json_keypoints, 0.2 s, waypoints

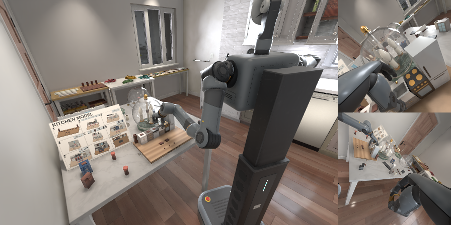R 511 -250 1206, 1 0 -100, 42 91 0, 1, tips 18 34 123, 25 59 124, 6 45 64, -14 43 56. L 380 457 967, 10 7 -99, -90 -42 -12, 66, tips 17 -5 123, 27 -87 125, 6 -88 125, -13 -41 62. Base. Camera -526 588 1524, 87 -20 -45, -25 -97 -5
{"right": {"points": [509.6, -250.1, 1326.3, 506.1, -260.1, 1206.3, 515.1, -240.6, 1206.3], "thumb": [17.9, 34.0, 123.3], "index": [24.6, 59.1, 124.1], "middle": [5.6, 44.7, 63.8], "ring": [-13.5, 42.7, 56.4]}, "left": {"points": [368.6, 448.5, 1086.0, 341.3, 438.7, 961.8, 418.9, 475.3, 971.9], "thumb": [16.8, -4.7, 123.4], "index": [27.2, -87.2, 124.8], "middle": [5.6, -88.1, 124.6], "ring": [-13.3, -40.9, 62.3]}, "base": [0.0, 0.0, 0.000]}

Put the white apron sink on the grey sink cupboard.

{"right": {"points": [510.8, -250.5, 1325.2, 507.4, -259.8, 1205.2, 515.8, -241.5, 1205.2], "thumb": [20.0, 41.9, 121.3], "index": [23.6, 52.8, 122.3], "middle": [5.6, 44.7, 63.9], "ring": [-13.4, 42.5, 56.5]}, "left": {"points": [372.9, 447.4, 1128.9, 343.6, 437.1, 1004.7, 424.1, 474.4, 1014.8], "thumb": [17.0, -4.8, 123.4], "index": [27.4, -86.6, 124.8], "middle": [5.6, -94.2, 123.9], "ring": [-13.2, -39.9, 66.3]}}
